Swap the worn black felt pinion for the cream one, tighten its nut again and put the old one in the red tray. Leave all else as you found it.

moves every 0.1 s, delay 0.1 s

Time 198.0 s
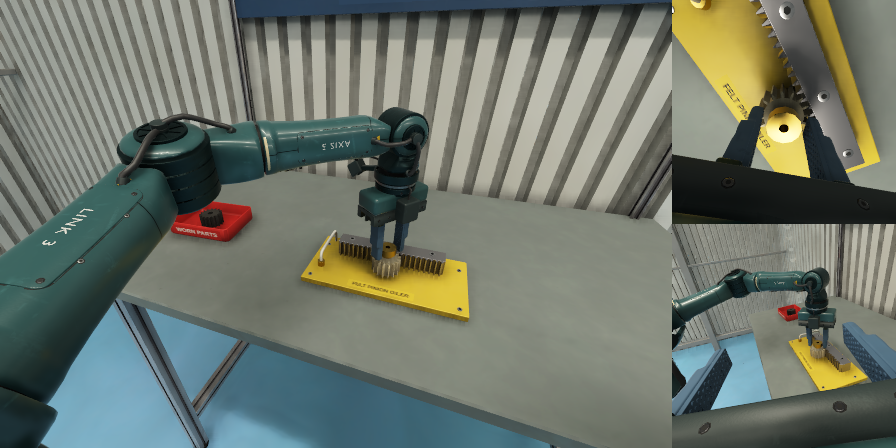C531 R580518290419507558557489581110e616585234 L523576358501600501580499560041e456524325

L500500500500449500500
L500500500500458500483e499493498
L500500499500478500500
L500499500500499500500
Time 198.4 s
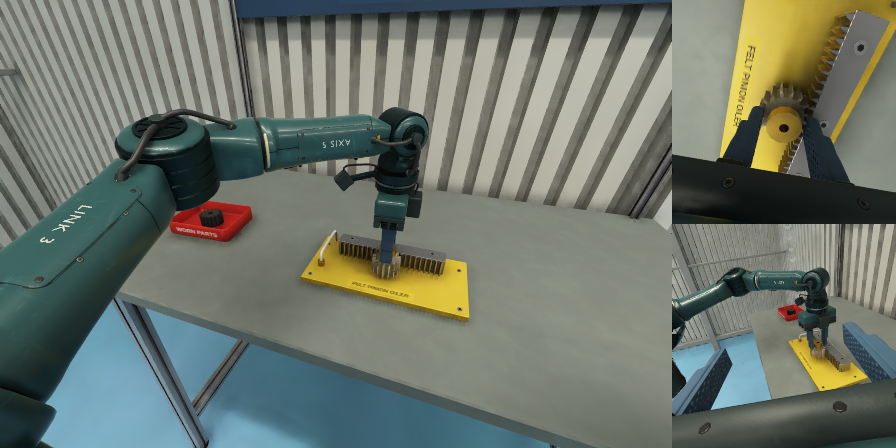C531 R580518290419507558557489581110e616585234 L523577358501600501519499598036e456522325

L500500500500520500500
L500500500500534500500
L500500500500546500492
L500500500500553500500
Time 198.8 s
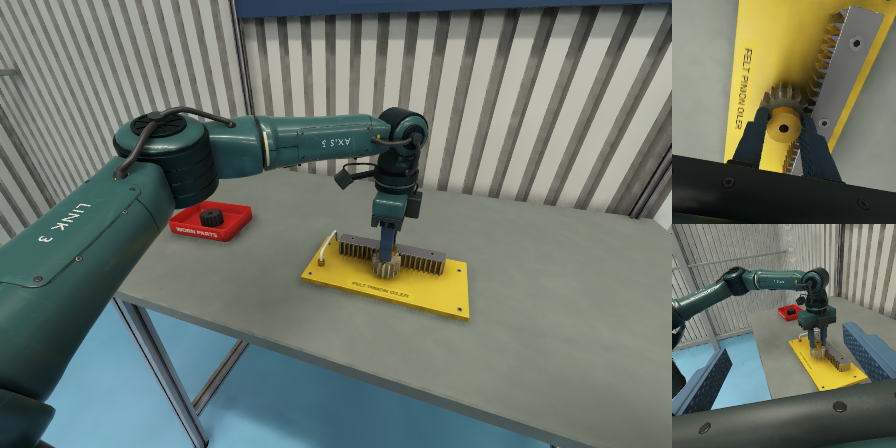C531 R580518290419507558557489581110e616585234 L523576358501600500538499592031e456522325

L500500500500557500500
L500500500500559500500
L500500500500559500500
L500500500500558500500
